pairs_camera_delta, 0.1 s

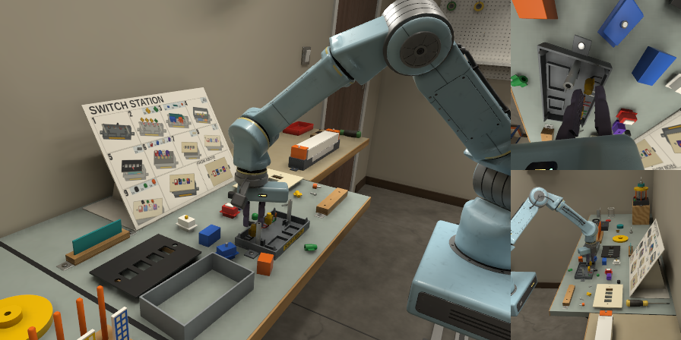R -14 109 819, -5 94 34, -100 -5 -1, 19. Camera 437, 5 -94 -34

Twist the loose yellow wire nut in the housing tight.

position x=+1 y=+2 z=-4 rotation rx=+1.9 ry=-27.1 rz=-9.6
